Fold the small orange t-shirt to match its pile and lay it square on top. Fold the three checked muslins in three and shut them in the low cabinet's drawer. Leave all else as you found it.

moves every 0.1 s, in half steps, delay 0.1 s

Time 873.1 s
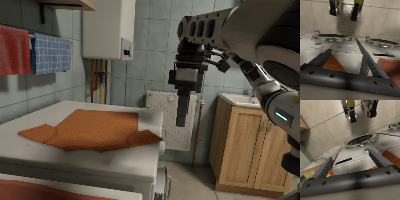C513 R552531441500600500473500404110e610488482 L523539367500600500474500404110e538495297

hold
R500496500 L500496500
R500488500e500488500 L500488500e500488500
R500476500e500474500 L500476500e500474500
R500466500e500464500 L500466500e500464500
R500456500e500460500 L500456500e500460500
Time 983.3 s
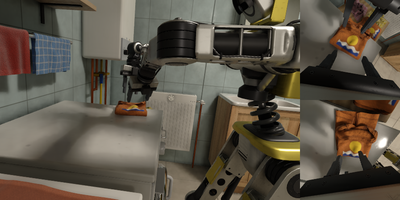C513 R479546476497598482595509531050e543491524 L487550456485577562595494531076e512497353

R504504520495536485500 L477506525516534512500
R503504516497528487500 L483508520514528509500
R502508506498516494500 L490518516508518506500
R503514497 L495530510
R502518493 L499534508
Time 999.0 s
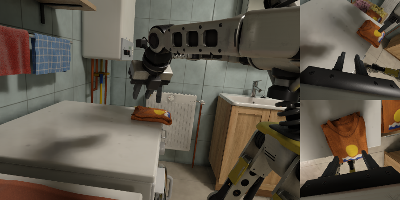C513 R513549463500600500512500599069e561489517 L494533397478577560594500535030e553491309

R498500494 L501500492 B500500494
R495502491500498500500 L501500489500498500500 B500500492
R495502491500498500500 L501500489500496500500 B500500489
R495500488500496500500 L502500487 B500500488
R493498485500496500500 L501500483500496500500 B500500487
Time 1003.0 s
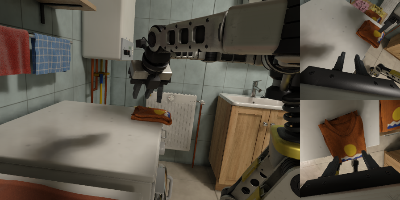C513 R514550464500600501512499599069e577490499 L494533398478577560594500535030e545490304

R498500494 L499502493500498500500
R498500494 L500502494
L500500497
hold
hold
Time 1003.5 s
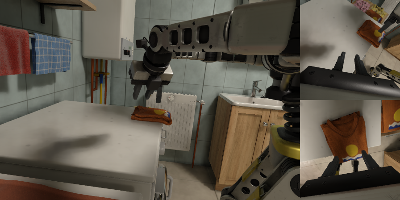C513 R514550462500600500512500599069e576490498 L494533396477577560593500536030e546490303

L500500500
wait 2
R504496499501492504500
R509494498502484509503
R511492498502478511503
R513492499502474511500
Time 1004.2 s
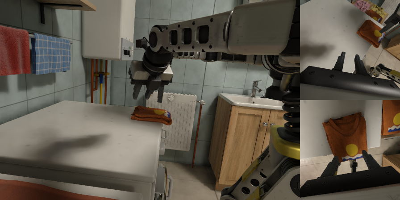C513 R515548462495600501501499600072e578489502 L494533396477577560593500536030e546490303

R514492498503472513500
R514494498505470515500
R516494500506468516500
R517496498507466518503
R519498497510466518500
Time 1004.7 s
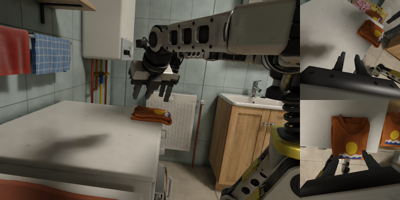C513 R520547462478597503470490595075e583487509 L494533396477577560593500536030e546490303

R520498496512464516500
R519500497513464518500
R519504497513464518503
R520506496516462518500
R521508497519462518500
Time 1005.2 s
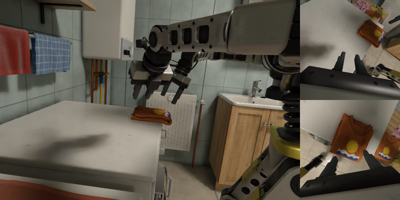C513 R525547461460591505443471577078e589486515 L494533396477577560593500536030e546490303

R520510499519464518500
R520512499520466517500
R520514496520468517500
R520516496520468517504
R519518497522470516500
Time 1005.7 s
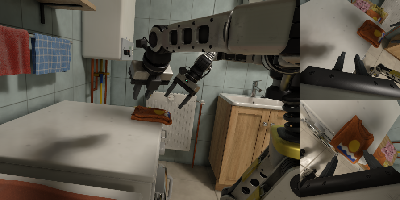C513 R530551460445583506430450551078e593487519 L494533396477577560593500536030e546490303

R517520498522472516505
R517520498523474514500e500506500
R517520498522476513500e497504497
R516518497519480513500e497506497 Le500500500
R513518497518482511500
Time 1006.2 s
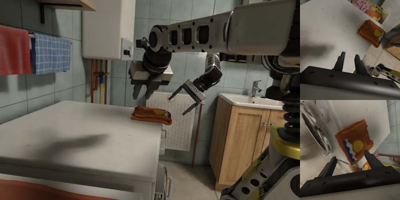C513 R535556459432573508429433522083e593489519 L494533396477577560593500536030e546490303

R511516498518484511500
R509518498515486508500
R496522501508492503500
R481524503
R474526504
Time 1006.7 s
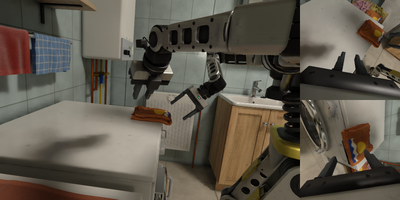C513 R535561459427568508432427508083e591492518 L494533396477577560593500536030e546490303

R474528504500500500500
R474526504
R473524502
R473518502
R473510502
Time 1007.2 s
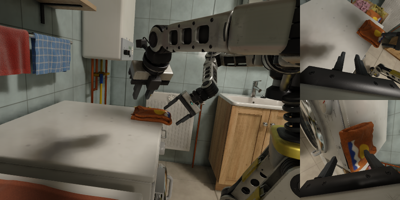C513 R527568460427568508432427508083e589496516 L494533396477577560593500536030e546490303

R473506502
R474504504
R483502502
hold
R500500500
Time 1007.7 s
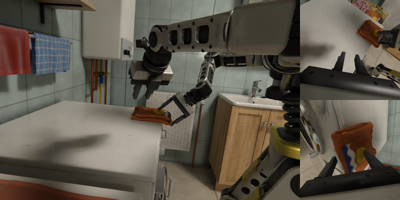C513 R522569461427568508432427508083e588497514 L494533396477577560593500536030e546490303

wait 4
R502500499
hold
hold
hold
R503506500e496498495
R506512500
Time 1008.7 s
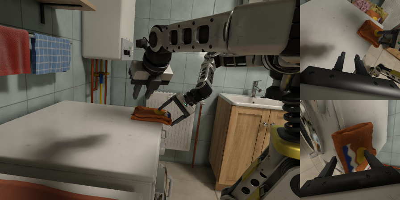C513 R523569461427568508432427508083e588497514 L494533396477577560593500536030e546490303

R506512500
R506512500
R506512500
R506510500500500500493
R503504500
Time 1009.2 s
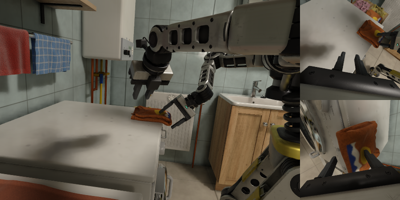C513 R524573461427568508432427508077e588499514 L494533396477577560593500536030e546490303

R497498500500500500492
R493494501
R493492501500500500491
R493492501
R494494500500500500492
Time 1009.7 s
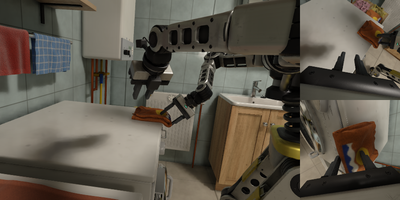C513 R523571461427568508432427508060e588498514 L494533396477577560593500536030e546490303

R493494501
R493492501500500500490
R493492501500500500490
R494494500500500500493
R493494501
